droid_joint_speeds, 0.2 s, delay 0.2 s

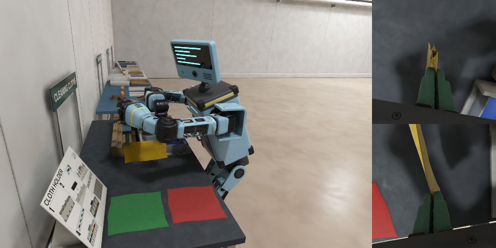R joints 119 2 -88 101 -82 91 -81, 365 73 193, -1 -1 -100, -1 -100 1, 2. L joints 112 17 -81 77 88 -99 60, 555 73 191, 0 0 -100, -1 -100 0, 2. Torso joints 446. Base. Camera 559 1287 743, -25 -90 -34, -97 26 4

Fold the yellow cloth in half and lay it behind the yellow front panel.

[0.00, 0.01, 0.00, 0.01, 0.00, 0.00, 0.00, 0.97, 0.00, -0.01, 0.00, -0.01, 0.00, 0.00, 0.00, 0.97, 0.000, -0.118, -0.144, 0.00]
